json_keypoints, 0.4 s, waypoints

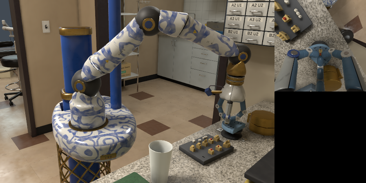R 320 477 58, -2 -1 -100, -65 76 1, 6, tips 0 -12 133, 10 7 133, -8 5 132. Base. Camera 995 -148 463, -88 34 -32, 35 94 1
{"arm": {"points": [322.6, 478.1, 178.4, 328.8, 467.4, 58.3, 311.9, 487.2, 58.5], "thumb": [0.0, -12.0, 132.7], "index": [10.1, 7.0, 132.7], "middle": [-7.6, 4.7, 132.0]}, "base": [0.0, 0.0, 0.000]}

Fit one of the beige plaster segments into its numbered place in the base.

{"arm": {"points": [322.6, 478.1, 177.2, 329.5, 466.8, 57.1, 311.3, 488.1, 57.3], "thumb": [0.0, -13.5, 132.8], "index": [11.2, 7.4, 132.9], "middle": [-9.1, 5.1, 131.9]}}
